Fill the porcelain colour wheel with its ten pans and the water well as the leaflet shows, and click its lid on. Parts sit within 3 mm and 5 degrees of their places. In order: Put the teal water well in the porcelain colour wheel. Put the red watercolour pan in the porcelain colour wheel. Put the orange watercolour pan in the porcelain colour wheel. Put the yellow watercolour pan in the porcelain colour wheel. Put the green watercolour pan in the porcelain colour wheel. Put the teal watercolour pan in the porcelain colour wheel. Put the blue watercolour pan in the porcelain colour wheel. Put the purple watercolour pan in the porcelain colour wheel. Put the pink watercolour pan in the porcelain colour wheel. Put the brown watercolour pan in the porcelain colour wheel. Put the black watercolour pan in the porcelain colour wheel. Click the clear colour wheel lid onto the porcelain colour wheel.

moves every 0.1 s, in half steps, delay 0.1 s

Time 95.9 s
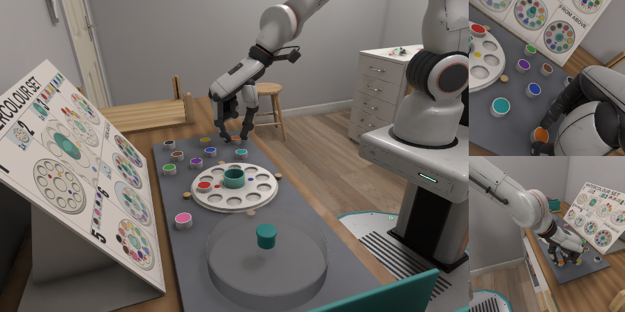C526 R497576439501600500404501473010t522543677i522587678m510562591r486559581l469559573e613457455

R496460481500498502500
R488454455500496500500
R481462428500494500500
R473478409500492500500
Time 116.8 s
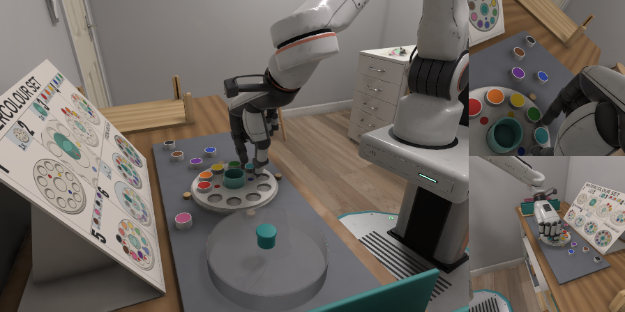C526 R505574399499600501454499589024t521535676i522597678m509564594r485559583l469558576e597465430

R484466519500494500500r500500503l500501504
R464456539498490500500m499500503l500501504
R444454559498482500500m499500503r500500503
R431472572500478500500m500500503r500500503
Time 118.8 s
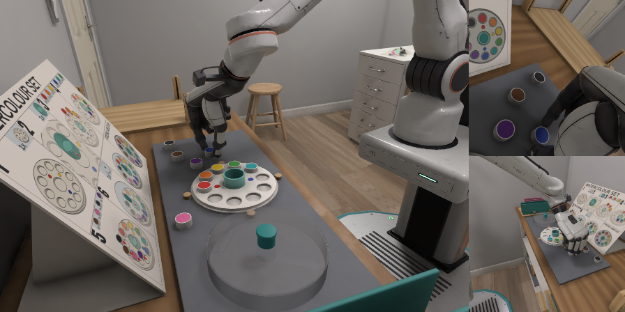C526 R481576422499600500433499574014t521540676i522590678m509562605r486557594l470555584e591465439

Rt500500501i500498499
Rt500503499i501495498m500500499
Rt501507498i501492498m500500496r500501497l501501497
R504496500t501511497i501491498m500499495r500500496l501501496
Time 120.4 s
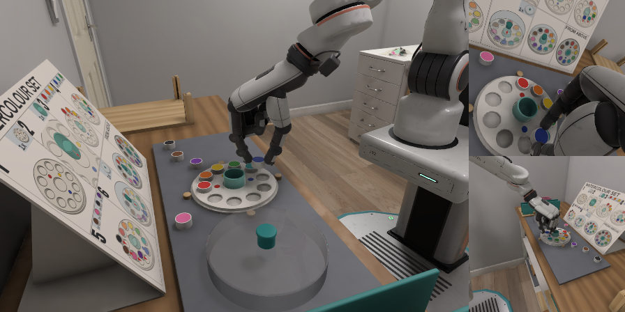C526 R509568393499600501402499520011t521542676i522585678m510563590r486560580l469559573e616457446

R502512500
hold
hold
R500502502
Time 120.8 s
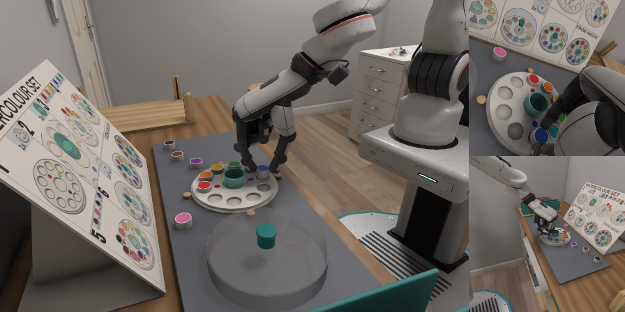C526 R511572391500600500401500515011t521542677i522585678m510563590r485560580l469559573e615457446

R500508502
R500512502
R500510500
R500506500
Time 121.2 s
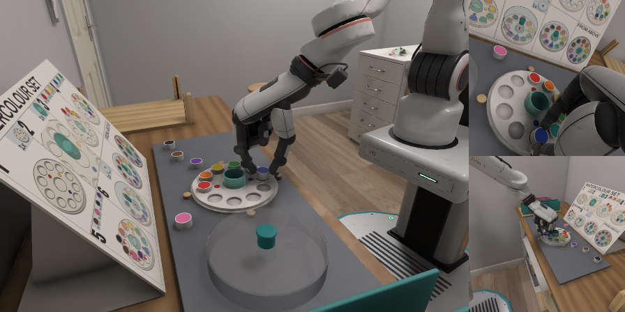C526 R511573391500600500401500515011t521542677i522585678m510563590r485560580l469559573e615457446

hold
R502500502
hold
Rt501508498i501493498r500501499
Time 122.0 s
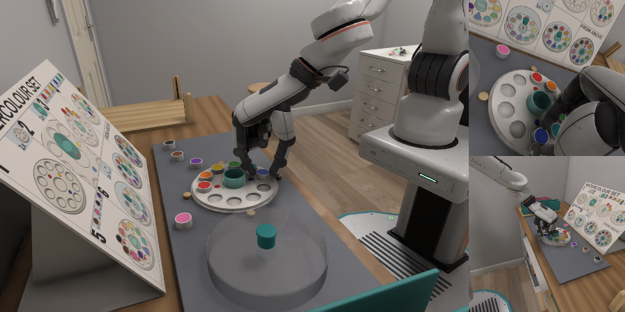C526 R511574391500600500401500511013t521540677i522586678m510563590r486560580l469559572e615457446

Rt500498500i499502500
Rt500495500i499507500m500499502r500500502l500499502
Rt500493500i499512500m500499507r500499502
R498492500t500496500i499512500m500499506r500498508l501497507
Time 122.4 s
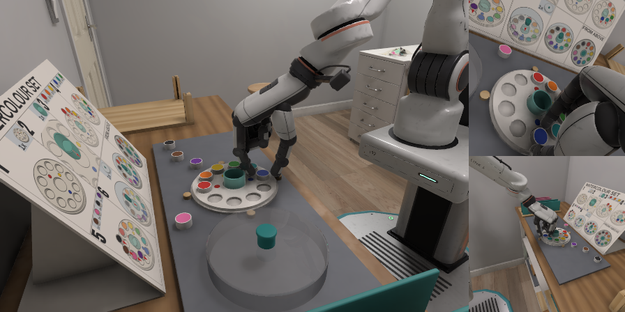C526 R511574391500600500400500509017t521537677i522590678m510563590r486560581l469559573e615457446

R498478502t500499500i500505500m499499511r500499506l501499504
R485466509r500499504l502497505
R464464521m499500507r500500503l501498504
R439472530m500501503
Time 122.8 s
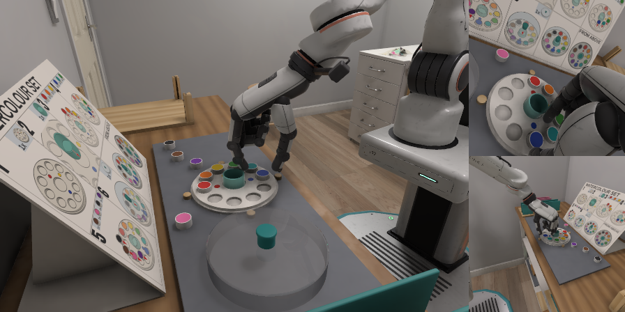C526 R510570392500600500400500510025t521533677i521600678m509561602r486558588l469556579e616457447

R420486538r500500503l500500502
R409496545r500500503l500501502
R409500545i500499500r500500503
R411504544l501501502
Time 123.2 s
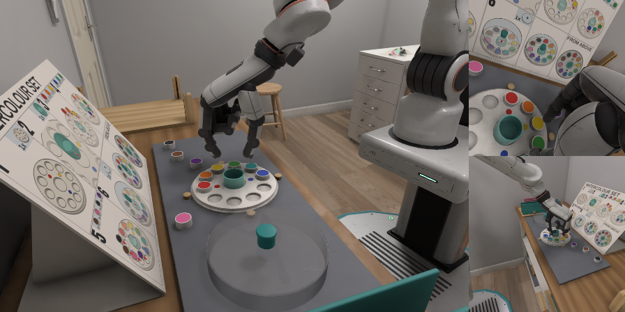C526 R494567399501600500400501509026t521534677i522600678m509562605r486558592l470555583e608458445

R417516542
R436524534
R464522519
R487514507
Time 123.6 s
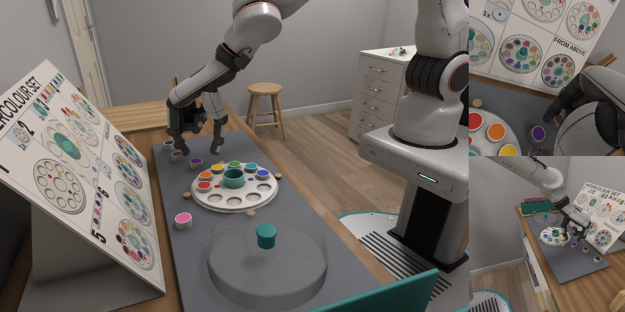C526 R477570408502600500400502509025t521534677i522600678m509562605r486558593l470556585e596462443

Rr500499500
hold
hold
hold
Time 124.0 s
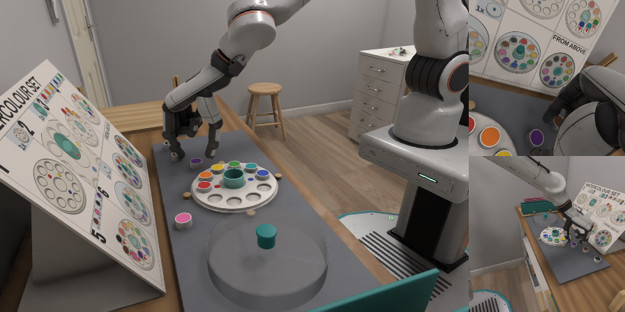C526 R475572408500600500400500510025t521534677i522600678m509562605r486557594l470556585e594463443

R502510500t500503500i499497500
R502520500t500506500i499494500
R502520500i500494500
R502510502t500505500i500493500
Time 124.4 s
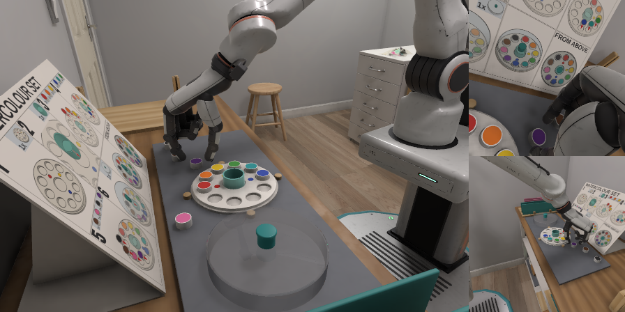C526 R475573408500600500400500510023t521535677i521598678m509562605r486557594l470556585e594463443

R502504502t500504500i500494500
Rt500504500i500493500
Rt500504500i501493500
Rt500501500i500497500
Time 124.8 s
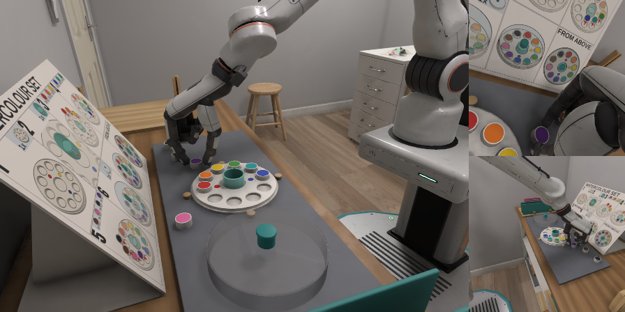C526 R475576408500600500400500510012t521542677i522589679m509562605r486557594l470556585e593463442

Rt501504499i501495498m500500499l500500499
Rt501509498i501492497m500500496r500501496l500500496
R502496500t501511497i502490497m500500495r500500496l501500496
R506480497i501491497m500500495r500500496l501501496
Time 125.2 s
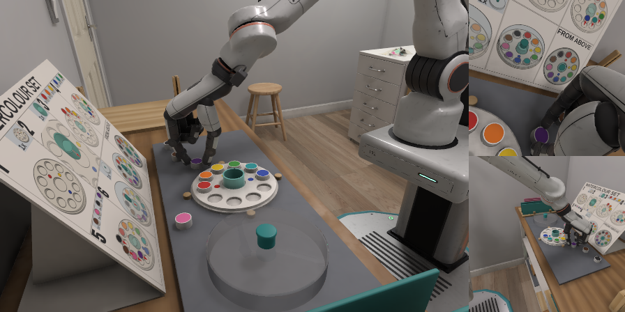C526 R475576408500600500400500510011t521542677i522587678m509562605r486557593l470556584e593463442

R517462490500496500500t500512497i501490497m500500496r500500496l501501496
R539448476500492500500m500500496r500500496
R558444460500488500500t501511497m500500496r500501496l500501497
R569454451500486500500m500500496r500501496l500501497
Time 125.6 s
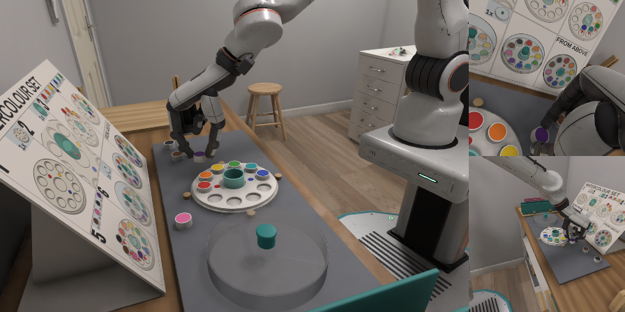C526 R477571407500600500400500508010t521543677i522587678m509562598r486557587l470557578e598461444

R571470449500486498500m500500496r499501496l500501497
R574486447500486498500m500500496r499501496l500501497
R576496447500484498500m500500496
R575506449498484498500m500501497r500502498l500501498
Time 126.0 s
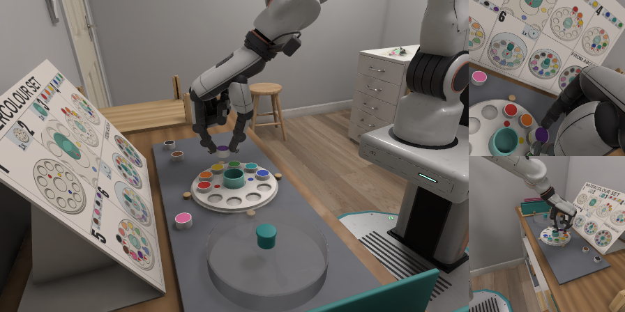C526 R493562395499600500400499497010t521543677i522587678m509563593r486558582l470558574e610458446

R573516449498486498500
R563530456498488498500
R548540466500490496500r499502499
R526538482
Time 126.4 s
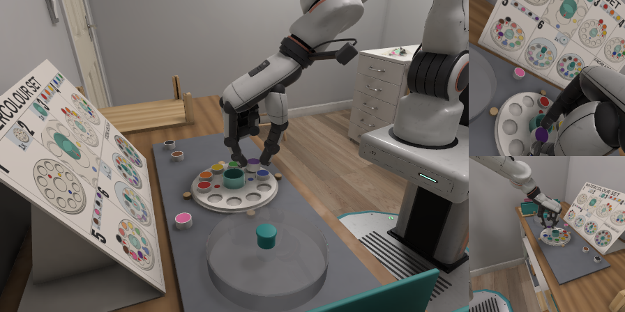C526 R508566384498600500401498486011t521543677i522587678m509564590r486560580l469559572e616457447

R511528495498498498500
R504516502
R502504502
hold
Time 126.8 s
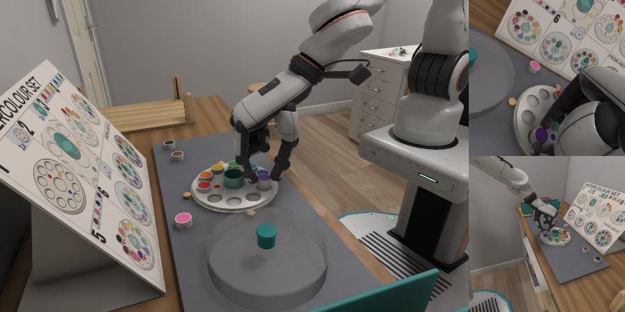C526 R512572381500600500401500484011t521543677i522587678m509564590r485561579l469559572e615457446

hold
R500502502
R500506502
R502510502
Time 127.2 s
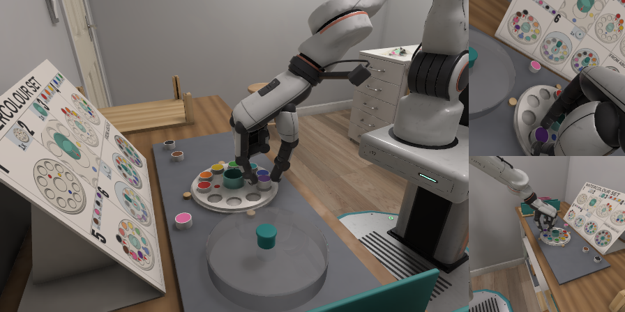C526 R512572381500600500401500484011t521543677i522587678m509564590r485561579l469559572e615457446

R502510500
hold
hold
R500500502
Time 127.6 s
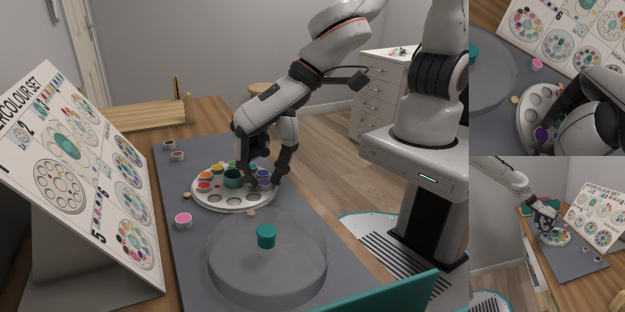C526 R512574381500600500401500484011t521543677i522587678m509564590r485561579l469559572e614457445

hold
Rt501508498i501492498
R502498502500506500500t500503499i500497499
R502496502500510500500t500499500i500501500
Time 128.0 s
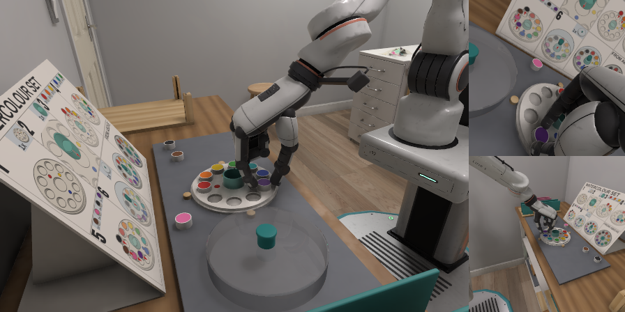C526 R512574381500600500401500484011t521543677i522587678m509564590r485561579l469559572e614457445

R500498500500508500500t500499500i500501500
R500498500t500498500i500502500
Rt500498500i499502500
Rt500495500i499507500m500499502r500499502l500499502
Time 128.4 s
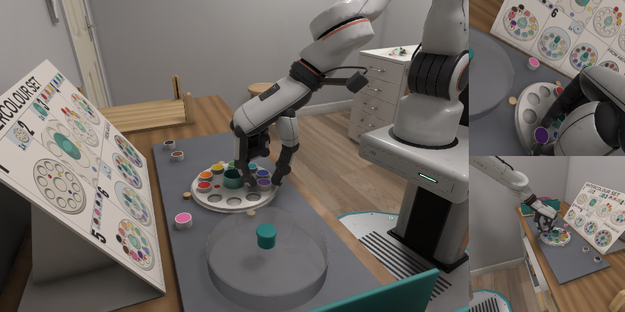C526 R512574381500600500401500489014t521541677i522589678m509564590r485561579l469559572e614457445

Rt500493500i499509500m500501505
R500492500t500495500i500507500m500499506r500497508l501497507
R500478500m500496507r500498506l501499504
R487466493m499497507l501498507
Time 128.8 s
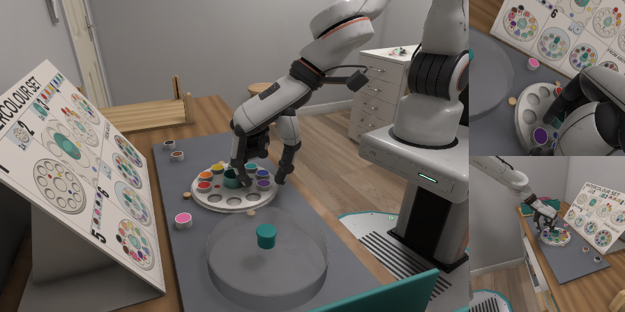C526 R512573381500600500401500489025t521534677i521598678m510563595r486558585l469557577e614457445

R464462476500498500500m499499506r501498505l501499506
R440472460500496500500
R421486448m500501503r500500503
R411496443500496500500m500501503r499500502
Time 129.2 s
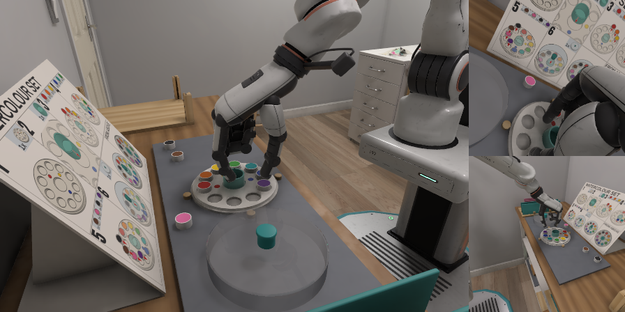C526 R502566375500600500401500487024t521534677i521599678m509560602r487556591l470556584e610458442

R409500441r499501502l500500501
R413506445498496502500m500501502r500501502
R419516448
R435522462498498504500r500500501
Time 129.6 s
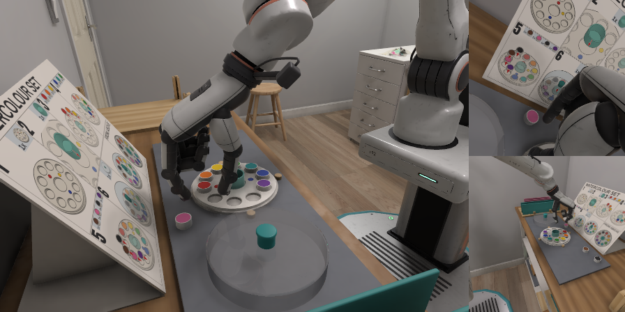C526 R483567362502600501401502484025t521534677i521599678m509561605r486557593l469556585e593466430

R466522479l501500500
R487514493
R498504500
hold
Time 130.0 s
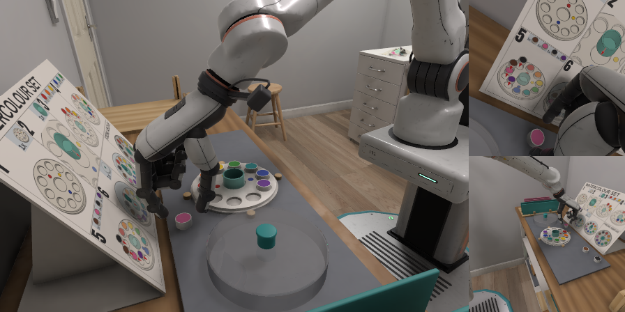C526 R476572357501600501401501484025t521534677i521599678m509561605r486557594l470556585e585472425

hold
hold
R502510502t500505500i500494500
R502520502
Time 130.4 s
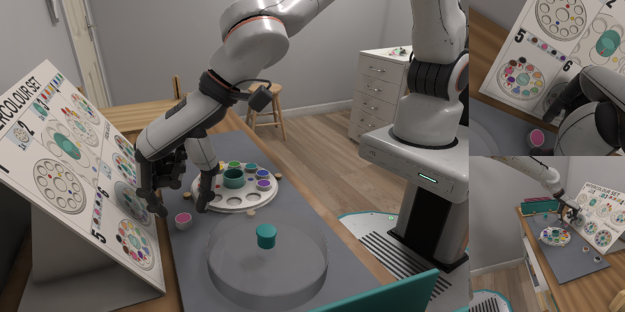C526 R476572357500600500401500484025t521534677i521599678m509561605r486557594l470556585e585472425

R500520502t500505500i500494500
R500510502t500504500i500494500
R502504502t500504500i500494500
Rt500504500i500493500
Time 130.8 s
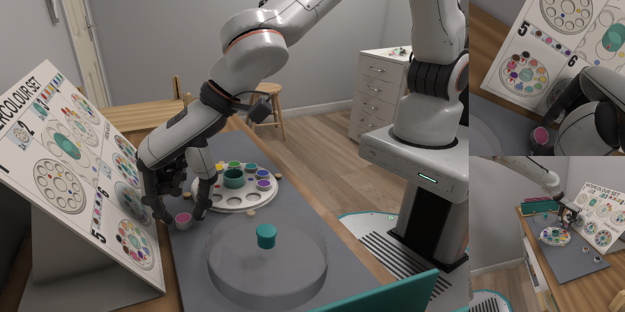C526 R476576358500600500401500484014t521540677i522591679m509561605r486557594l470556585e584473424

Rt500504500i500493500
Rt500501500i500496499
Rt500505498i501494497m500500498r500500498l500500498
Rt501510497i502491496m500499495r500500496l501500496
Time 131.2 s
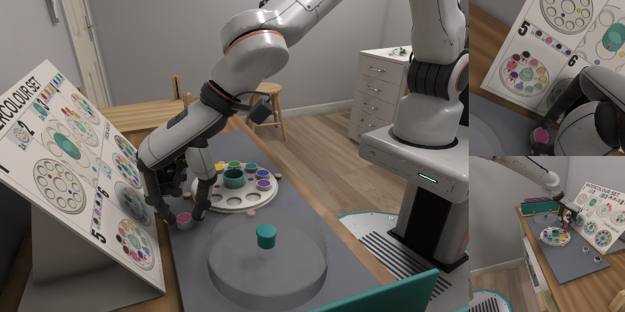C526 R476576357500600500401500484011t521541677i522587679m509562605r486557594l470556585e584473424

R502496502t501512497m500500495r500500496
R507482507m500500495r500500496l501501496
R521466512500502500500m500500495r500500496l501501496
R548452527500508500500t501510498i501491498r500501496
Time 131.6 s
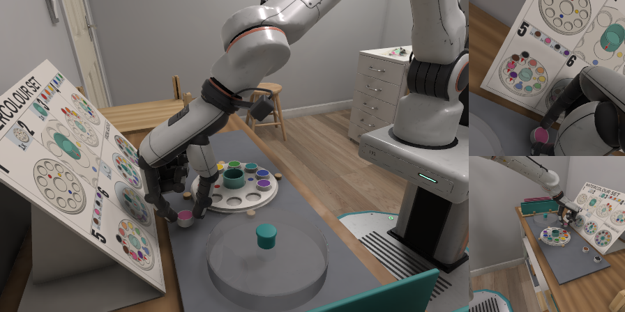C526 R477574358500600500401500484010t521542676i523586678m509562599r486557588l470556580e585472425

R571452537500510500500m500500496r500501496l500501497
R586468547500512500500m500500496r500501496l500501497
R590492549500514500500
R584512546502512498500m500500496r499501497l500501497
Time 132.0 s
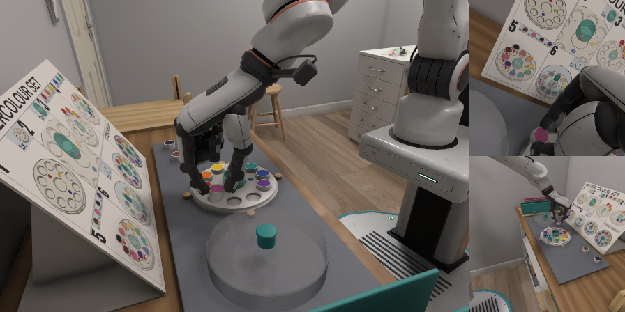C526 R493566366499600499400499492010t521542677i522586678m509562594r486558583l470558575e598463433

R573522539502510496500
R548524527502508496500m500501497r499502498l500501498
R523520514
R508512505m500502499r500502499
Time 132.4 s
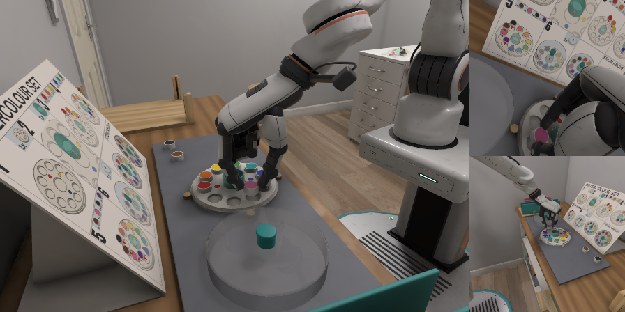C526 R506570373499600499400499499010t521542677i522586678m509562590r486559581l469559573e608459439

hold
hold
hold
R500502502
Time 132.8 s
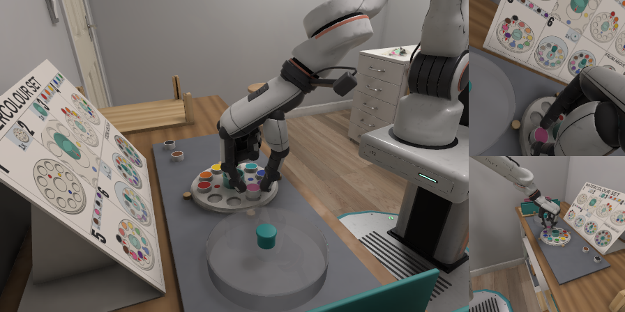C526 R506571373500600500400500499011t521543677i522586678m509564589r486560580l469559573e608459438

R502508504
R502512504
R502512502
hold
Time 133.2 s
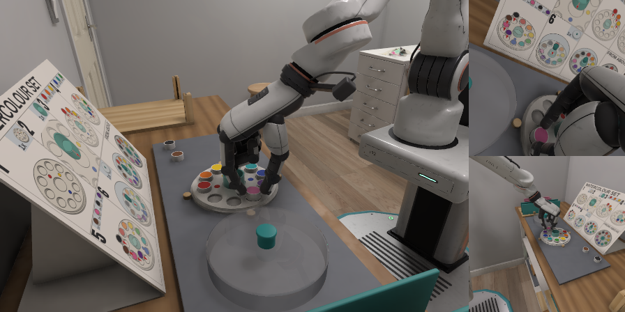C526 R506573374500600500400500499011t521543677i522586678m509564589r486560580l469559573e607459438

hold
hold
R500500502500506500500t501508498i501493498r500501499
R500498502500512500500t500503499i500498499
Rt500499500i500501500r500499500
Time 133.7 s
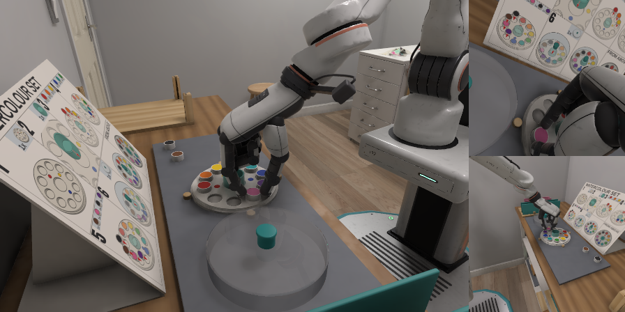C526 R506574374500600500400500501011t521542677i522586678m509564589r486560580l469559573e607460438

Rt500499500i500501500r500499500
Rt500498500i500502500
Rt500498500i499502500
Rt500495500i499507500m500499502r500500502l500499502
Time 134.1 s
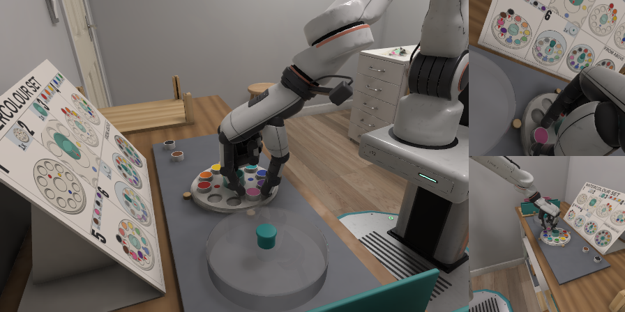C526 R506574374500600500400500504014t521540677i522588678m509564589r486560580l469559572e606460437

R502490502t500493500i499510500m500501505r500499502
R500474504t500496500m500500507r500498508l501498507
R486460515500504500500m500496508r500498506l501498505
R466452535500510500500m499498509l500499503
